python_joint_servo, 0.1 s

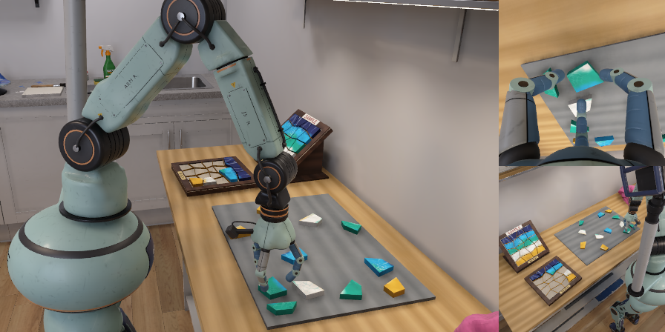R joints 34 32 119 6 25 -88, 345 -242 52, 0 0 -100, 67 74 0, 61, tips 0 -38 147, 34 19 146, -34 19 146. Torso joints 312. Base. Camera 49 -1074 654, 26 90 -36, 96 -27 1
arm.servo_j([0.596, 0.556, 2.079, 0.111, 0.436, -1.529])
arm.gripper.move(0.061)
arm.move_thumb(0.000, -0.038, 0.147)
arm.move_index(0.034, 0.019, 0.146)
arm.move_middle(-0.034, 0.019, 0.146)
torso.move(0.312)
base.move(0.000, 0.000, 0.000)

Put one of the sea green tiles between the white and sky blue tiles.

arm.servo_j([0.586, 0.572, 2.068, 0.090, 0.440, -1.501])
